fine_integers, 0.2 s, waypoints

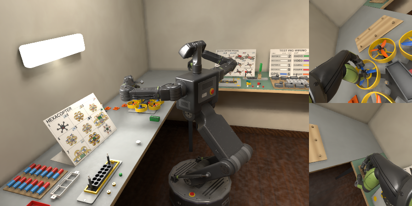R 399 -394 1009, 1 0 -100, 94 -34 1, 11, tips 17 29 106, 18 65 108, 6 44 74, -10 40 66, -21 39 59. L 566 125 886, 3 -5 -100, -53 85 -6, 20, tips 19 -27 125, 24 -62 126, 7 -62 125, -10 -40 66, -22 -39 59. Base. Camera -919 1186 1590, 71 -59 -39, -66 -74 -8
39857,-39359,100918,25695,18019,171,1059,1744,2887,10645,1766,6507,10777,581,4385,7382,-966,3998,6599,-2117,3874,5921,56596,12454,88619,-8639,30064,-933,1975,1890,-2713,12510,2395,-6207,12573,654,-6171,12508,-987,-3989,6575,-2154,-3876,5950,0,0,0

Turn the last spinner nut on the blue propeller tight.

39997,-39374,100866,25788,17906,40,1048,1742,2870,10646,1711,6457,10763,573,4389,7319,-968,3995,6571,-2098,3870,5927,57420,14556,88526,-8677,30049,-986,1323,1317,-3383,12400,2344,-6122,12497,652,-6199,12520,-991,-3983,6566,-2130,-3871,5954,66,-51,-1
